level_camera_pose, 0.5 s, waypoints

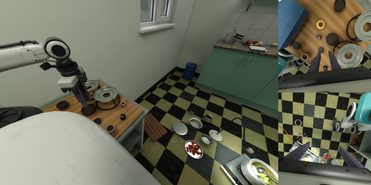R 388 308 -214, 0 100 0, -76 0 64, 128. L -273 352 329, 0 100 -1, -13 1 99, 34. Base. Head 40 41. Camera 519, 0 66 75, 100 0 0
R597577196500600500424500564128 L432588332500600499487501599034 B500500500 E500500

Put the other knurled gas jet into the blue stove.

B359500500
